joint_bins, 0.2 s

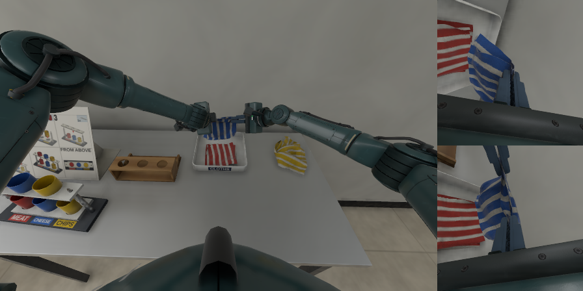R joints 70 30 -80 66 106 -24 80, 685 -67 196, 57 68 -46, 60 4 80, 3. L joints 106 6 -138 77 -136 35 -152, 681 44 198, 80 -11 -59, 60 11 79, 3. Torso joints 500. Base. Head 0 43. Camera 112 0 583, 73 0 -68, 0 -100 0

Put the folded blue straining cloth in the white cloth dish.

122 122 136 117 133 129 114 8 122 126 127 118 123 124 127 3 128 128 128 128 128 128
